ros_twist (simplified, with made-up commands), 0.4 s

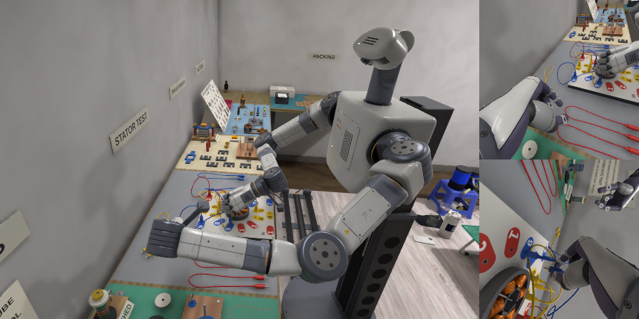R 516 -28 94, 62 -51 -59, 63 77 -1, 1, tips 16 35 124, 16 56 125, 7 45 63, -10 43 56, -22 41 51. L 612 198 158, -43 -25 -87, -50 86 0, 8, tips 15 -30 125, 15 -63 125, 6 -43 74, -10 -40 66, -22 -39 60. Base. Camera 550 777 744, -9 -87 -48, -100 9 3

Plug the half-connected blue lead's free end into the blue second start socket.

right_twist: {linear: {x: 0.002, y: -0.003, z: -0.044}, angular: {x: 0.00, y: -0.02, z: 0.00}}
right_gripper: {position: 0.000}
right_thumb: {thumb_x: -0.008, thumb_y: -0.022, thumb_z: 0.007}
right_index: {index_x: -0.005, index_y: 0.023, index_z: 0.010}
right_middle: {middle_x: 0.000, middle_y: 0.000, middle_z: 0.000}
right_ring: {ring_x: 0.000, ring_y: 0.000, ring_z: 0.000}
right_little: {little_x: 0.000, little_y: 0.000, little_z: 0.000}
left_twist: {linear: {x: 0.000, y: 0.000, z: 0.000}, angular: {x: 0.00, y: 0.00, z: 0.00}}
left_gripper: {position: 0.008}
left_thumb: {thumb_x: 0.000, thumb_y: 0.000, thumb_z: 0.000}
left_index: {index_x: 0.000, index_y: 0.000, index_z: 0.000}
left_middle: {middle_x: 0.000, middle_y: 0.000, middle_z: 0.000}
left_ring: {ring_x: 0.000, ring_y: 0.000, ring_z: 0.000}
left_little: {little_x: 0.000, little_y: 0.000, little_z: 0.000}
cmd_vel: {linear: {x: 0.000, y: 0.000}, angular: {z: 0.000}}
